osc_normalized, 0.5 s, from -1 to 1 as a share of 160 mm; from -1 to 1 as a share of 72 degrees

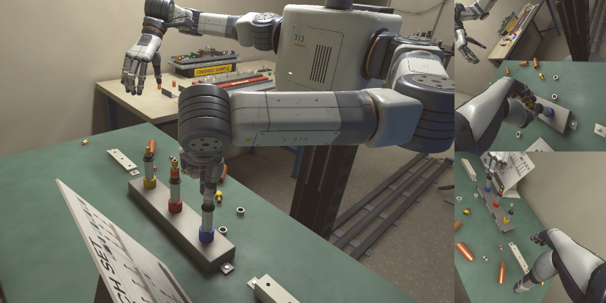R 465 -302 230, 0 0 -100, 86 50 0, 96, tips 15 -12 123, 21 106 124, 4 106 125, -13 107 122, -28 104 102. L 576 125 152, 0 0 -100, 60 80 0, 16, tips 15 -31 124, 24 -62 125, 6 -62 125, -10 -42 56, -22 -42 51. Base. Camera 879 489 502, -60 -64 -48, -75 66 7

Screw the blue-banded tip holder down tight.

[0.000, 0.000, 0.000, 0.000, 0.000, 0.000, -1.00, 0.000, 0.000, 0.000, 0.000, 0.000, 0.000, 0.000, 0.000, 0.000, 0.000, 0.000, 0.000, 0.000, 0.000, 0.000, -0.008, 0.004, 0.000, 0.003, 0.000, 0.729, 0.60, 0.000, 0.000, 0.000, 0.000, -0.010, 0.001, 0.000, -0.008, 0.000, 0.005, 0.015, 0.033, 0.002, 0.010, 0.030, 0.000, 0.000, 0.000]
